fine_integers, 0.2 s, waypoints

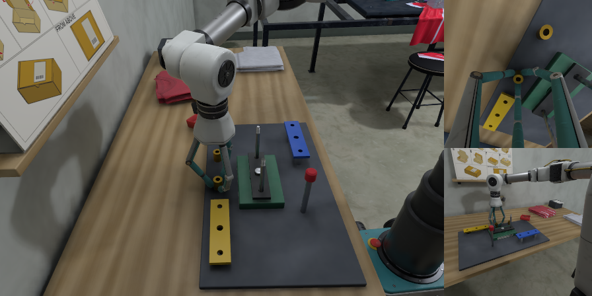R 615 -14 26, 0 0 -100, -100 10 0, 17, tips 0 -15 198, 13 7 198, -13 7 199. Camera 625 473 542, -4 -77 -64, -100 8 -4
61526,-1425,2589,-21091,23232,9,1664,0,-1466,19797,1317,695,19849,-1283,698,19872

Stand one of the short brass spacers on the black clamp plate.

61599,-1373,4364,-21197,23140,23,186,0,-961,19622,409,392,19548,-311,208,19494
